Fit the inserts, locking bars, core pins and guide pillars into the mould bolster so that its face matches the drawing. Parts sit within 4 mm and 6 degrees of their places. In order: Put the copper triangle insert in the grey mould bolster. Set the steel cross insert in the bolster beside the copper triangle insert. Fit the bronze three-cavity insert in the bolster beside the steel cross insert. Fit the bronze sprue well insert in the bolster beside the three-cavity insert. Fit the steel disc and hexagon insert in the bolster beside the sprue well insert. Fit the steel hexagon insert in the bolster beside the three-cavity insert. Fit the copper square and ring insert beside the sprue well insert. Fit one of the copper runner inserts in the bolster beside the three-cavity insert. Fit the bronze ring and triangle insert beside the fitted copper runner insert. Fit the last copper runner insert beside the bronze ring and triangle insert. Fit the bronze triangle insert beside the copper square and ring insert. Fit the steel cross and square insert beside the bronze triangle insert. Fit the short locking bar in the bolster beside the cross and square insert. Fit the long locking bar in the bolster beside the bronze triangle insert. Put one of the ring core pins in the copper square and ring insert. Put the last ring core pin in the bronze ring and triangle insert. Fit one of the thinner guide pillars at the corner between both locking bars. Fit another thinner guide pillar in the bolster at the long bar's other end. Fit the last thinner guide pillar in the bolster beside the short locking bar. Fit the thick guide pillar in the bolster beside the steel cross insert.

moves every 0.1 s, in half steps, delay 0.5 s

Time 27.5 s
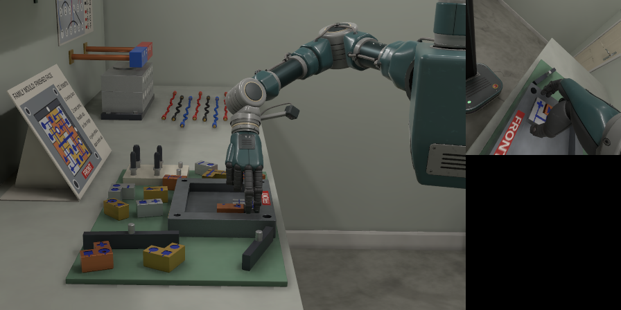C517 R510618551500600501498501400077t515502624i524592625m506596626r490540566l479539559e565545625

R423500410499526502500e424484423
R423502412499526502500e429486418
R424508415499526502500e434494415
R431516421499524502500e442496416
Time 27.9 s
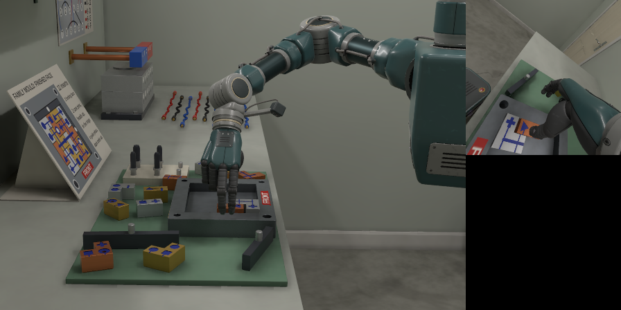C517 R495615535501600501482501402077t515501624i524592625m506593626r490540566l479539559e547541613

R451528443499516502500e458506434
R472530467501510502500e474516460
R491522489e488518484
Re495510495
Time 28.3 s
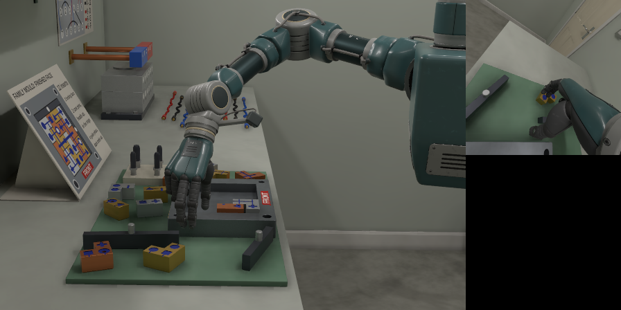C517 R480616517501600501464501407077t515501624i524592625m506593626r490540566l479539559e533537596

hold
R501500498500500500500
hold
hold
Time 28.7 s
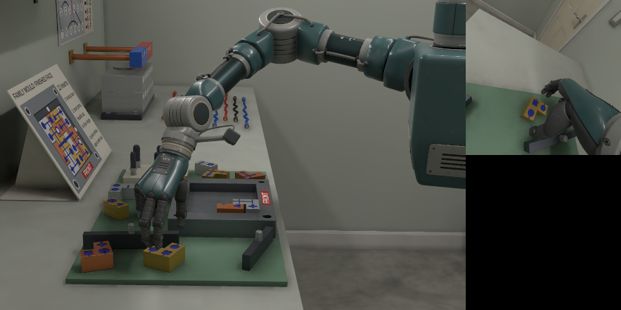C517 R471620507501600501455501411077t515501624i524592625m506593626r490540566l479539559e527538587

R503498497
hold
R503502497t500503500i500497500m500498500
R503514497t500505500i500494500m500495500
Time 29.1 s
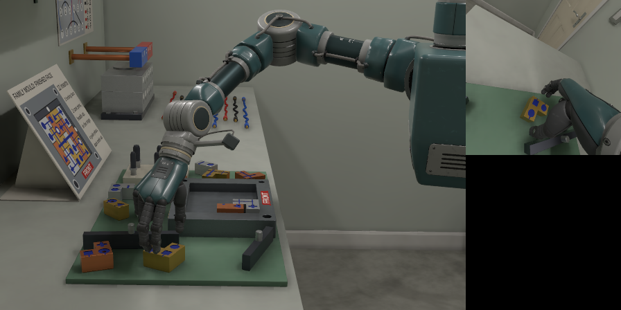C517 R470621506500600501455501411077t515501624i524592625m506593626r490540566l479539559e527539587

R505526495498498501500
R505530495t500505500i500494500m500495500
R504528495t500505500i500494500m500495500
R503516497i500495500m500495500
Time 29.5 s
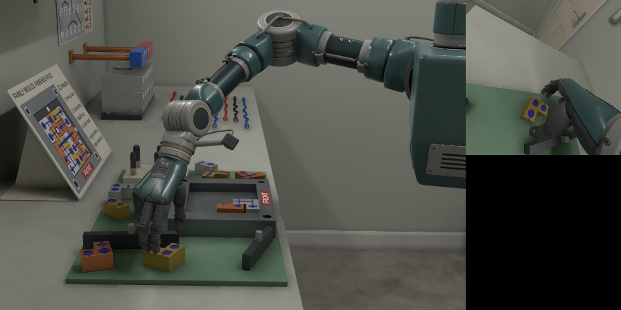C517 R470621506501600501455501411077t515501624i524592625m506593626r490540566l479539559e526539587

R503506497t500504500i500495500m500495500
Rt500504500i500495500m500495500
Rt500504500i500495500m500495500
Rt500504500i500501500m500494500
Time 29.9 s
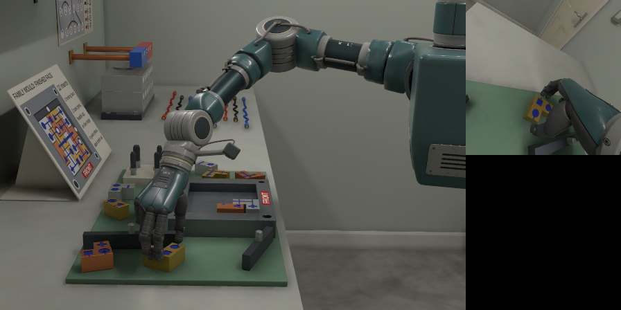C517 R471626506500600500455500411065t515507624i524585625m506587626r490540566l479539559e526542587

Rt500499500i500501500m500498500
Rt500510499i499495499m500495498r500500499l500500499
Rt501522497i499489499m500490497r500500497l500500498
Rt502531494i499485498m500486496l501500497
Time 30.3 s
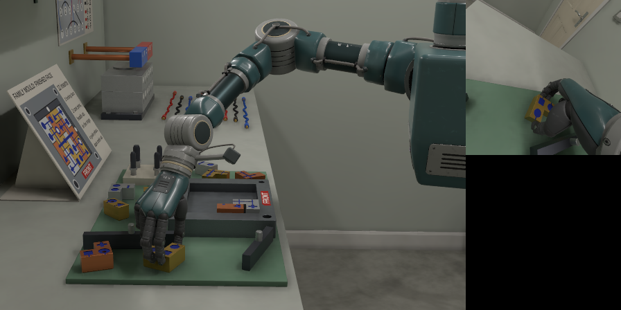C517 R471628506500600500455500411054t515511624i524580625m506581626r490540566l479539559e526543586

Rt502529494r500500497
Rt502530493i499484497m499485496r500500497l501501497
hold
Rr500500497l500500498
Rr499500497l500500498
